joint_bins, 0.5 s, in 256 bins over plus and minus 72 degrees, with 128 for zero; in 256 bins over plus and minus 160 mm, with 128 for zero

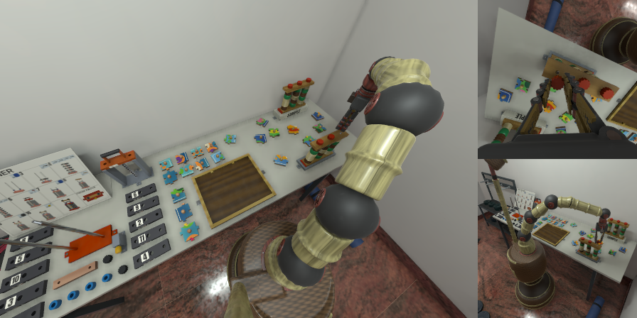R joints 40 26 17 65 0 72 -84, 555 -446 241, -1 0 -100, -69 73 1, 29. Torso joints 84. Base. Head -9 56. Camera 48 176 824, 55 -9 -83, -16 -99 0

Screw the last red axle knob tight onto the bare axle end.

129 128 130 130 128 125 127 38 128 128 128 128 128 128
